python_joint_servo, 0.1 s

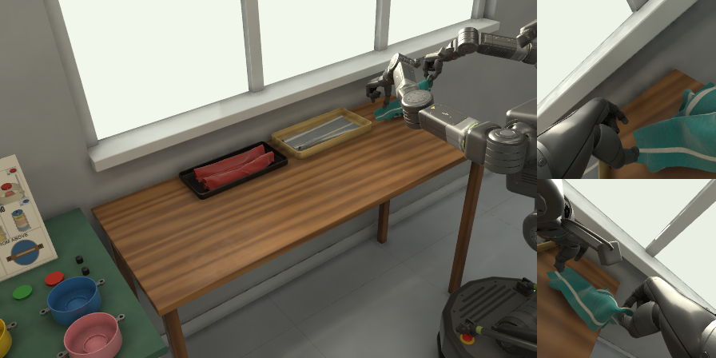R joints 105 40 -79 92 57 -74 53, 667 -187 138, 15 1 -99, 99 0 15, 0, tips 16 39 123, 16 54 124, 7 46 63, -10 43 56, -22 42 51. L joints 100 -4 -76 37 50 -66 44, 759 -14 59, 5 0 -100, -100 0 -5, 29, tips 15 -16 124, 15 -77 126, 6 -44 74, -10 -41 66, -21 -39 59. Torso joints 148. Base. Camera -550 1330 937, 71 -44 -55, -56 -83 -6
right.servo_j([1.837, 0.706, -1.376, 1.605, 0.989, -1.291, 0.930])
right.gripper.move(0.000)
right.move_thumb(0.016, 0.039, 0.123)
right.move_index(0.016, 0.054, 0.124)
right.move_middle(0.007, 0.046, 0.063)
right.move_ring(-0.010, 0.043, 0.056)
right.move_little(-0.022, 0.042, 0.051)
left.servo_j([1.739, -0.072, -1.318, 0.644, 0.865, -1.151, 0.770])
left.gripper.move(0.029)
left.move_thumb(0.015, -0.016, 0.124)
left.move_index(0.015, -0.077, 0.126)
left.move_middle(0.006, -0.044, 0.074)
left.move_ring(-0.010, -0.041, 0.066)
left.move_little(-0.021, -0.039, 0.059)
torso.move(0.148)
base.move(0.000, 0.000, 0.000)

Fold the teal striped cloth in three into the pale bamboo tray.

right.servo_j([1.836, 0.705, -1.377, 1.604, 0.989, -1.290, 0.930])
right.move_thumb(0.016, 0.045, 0.121)
right.move_index(0.017, 0.049, 0.122)
right.move_middle(0.007, 0.045, 0.063)
left.servo_j([1.746, -0.110, -1.350, 0.565, 0.897, -1.108, 0.753])
left.move_middle(0.006, -0.043, 0.074)
left.move_ring(-0.010, -0.041, 0.065)
